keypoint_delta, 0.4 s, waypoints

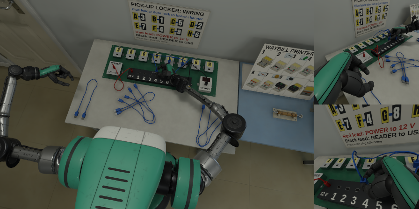R 3 975 542, -75 63 21, 25 -2 97, 0, tips 15 37 123, 18 59 125, 7 45 62, -10 43 56, -22 42 51. L -456 846 412, 53 80 -29, -53 5 -84, 9, tips 15 -29 124, 15 -64 126, 7 -43 74, -10 -40 66, -21 -39 59. Base. Camera 1061, 0 95 32, 100 0 0

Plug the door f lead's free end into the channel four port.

R499507500500499501501499501t503508497i499491497m500500501r500499500l501500501 L500500500498500496503499503t500500500i501499500m500500500r500500500l501500500 B500500500
